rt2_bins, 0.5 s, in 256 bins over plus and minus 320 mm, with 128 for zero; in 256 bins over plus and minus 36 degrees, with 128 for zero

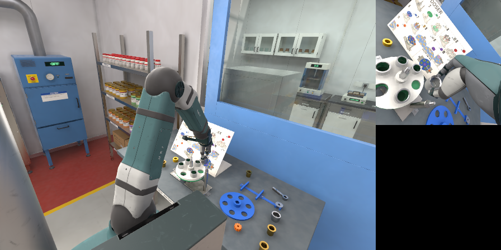R 278 -478 193, 0 -1 -100, 40 -92 1, 20, tips 16 22 124, 15 69 125, 7 44 63. Base. Camera -281 113 729, 71 -58 -40, -62 -78 5

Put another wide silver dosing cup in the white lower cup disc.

0 150 160 110 127 128 163 243 128 128 128 128 128 128 128 128 128 128 128 128
